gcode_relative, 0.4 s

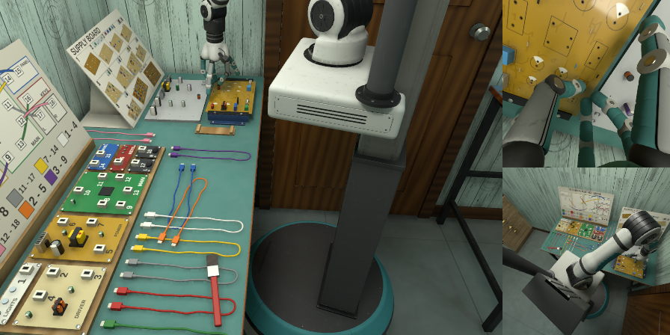R 497 -264 847, 0 1 -100, 98 -21 0, 14, tips 0 -15 146, 96 -32 142, 9 12 145, -8 12 145, -95 -31 142. Base. Camera -31 914 1461, 24 -74 -62, -95 -32 1

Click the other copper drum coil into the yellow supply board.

G91 G1 X44.5 Y47.5 Z3.4 A-0.4 B0.1 C24.3 S16.5
M100 (thumb) 0.0 -0.9 -0.2
M100 (index) 8.1 -2.1 -6.8
M100 (middle) 1.3 1.0 -0.2
M100 (little) -9.7 -3.2 -7.8
